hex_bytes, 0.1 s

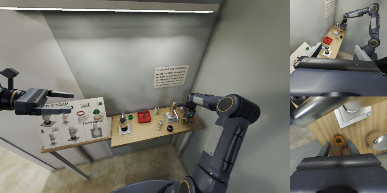R 333 640 514, 0 100 0, 9 0 100, 58. L -307 259 292, 82 43 39, 48 -12 -87, 110. Base. Camera 684, 0 62 79, 100 0 0

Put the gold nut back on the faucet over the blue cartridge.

8017FE851800800800795800800800800800800000800800800
